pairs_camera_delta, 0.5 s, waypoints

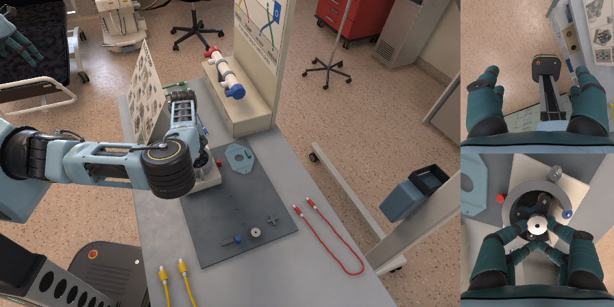R -132 -7 951, 0 63 77, -75 51 -42, 22, tips 18 -19 131, 19 19 131, -19 6 127, -19 -6 127. L -692 -311 889, 0 63 78, 99 12 -10, 112, tips 19 66 131, 19 -66 131, -19 -66 131, -19 66 131. Base. Camera 848, 0 -63 -78

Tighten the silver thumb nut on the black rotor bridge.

R: position x=+24 y=-1 z=+1 rotation rx=+0.1 ry=+50.0 rz=+61.2 grip=-15 thumb thumb_x=+0 thumb_y=+13 thumb_z=-5 index index_x=+0 index_y=-21 index_z=-8 middle middle_x=+0 middle_y=-8 middle_z=-4 ring ring_x=+0 ring_y=+7 ring_z=-4 | L: position x=+0 y=+0 z=+0 rotation rx=+0.0 ry=+0.1 rz=-0.1 | base forward=+0 left=+0 turn_left=+0.0
